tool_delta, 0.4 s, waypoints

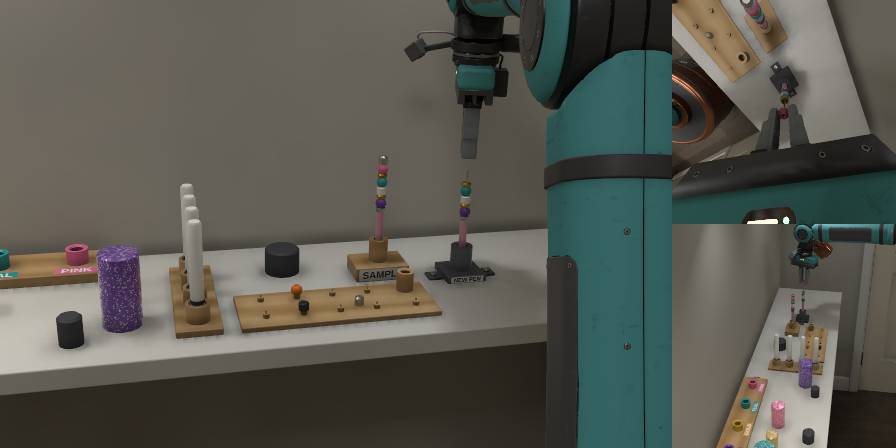R 194 299 1139, 0 100 0, 11 0 99, 14. Camera 1256, 1 34 94, 100 -2 0

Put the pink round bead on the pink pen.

R500500505500500500486
